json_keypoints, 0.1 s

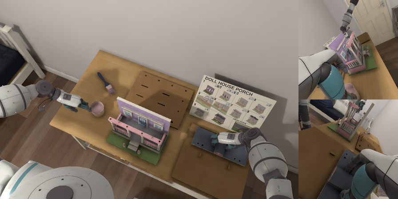R 589 -482 58, 0 0 -100, 9 100 0, 52, tips 21 20 153, 34 92 154, 9 92 154. L 490 348 174, 6 -25 -97, -22 94 -26, 46, tips 21 -12 153, 21 -103 154, 9 -54 93. Base. Camera 79 -208 1441, 42 15 -89, 32 -95 0
{"right": {"points": [588.7, -482.1, 178.2, 585.1, -517.7, 58.1, 591.9, -446.1, 58.2], "thumb": [21.4, 20.0, 153.0], "index": [33.6, 92.3, 154.3], "middle": [9.0, 92.4, 154.4]}, "left": {"points": [482.2, 378.0, 290.0, 482.3, 379.1, 165.6, 497.0, 317.2, 182.5], "thumb": [21.1, -12.3, 153.0], "index": [21.3, -103.2, 154.5], "middle": [8.7, -53.9, 93.1]}, "base": [0.0, 0.0, 0.000]}

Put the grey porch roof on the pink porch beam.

{"right": {"points": [588.7, -482.1, 181.2, 585.8, -509.9, 61.2, 591.1, -453.9, 61.2], "thumb": [22.3, 35.9, 151.2], "index": [32.6, 84.3, 153.4], "middle": [9.0, 84.5, 152.5]}, "left": {"points": [482.1, 378.1, 290.1, 482.2, 379.3, 165.6, 497.0, 317.2, 182.6], "index": [21.3, -103.6, 154.4], "middle": [8.8, -54.0, 92.3]}, "base": [-0.1, 0.1, 0.000]}
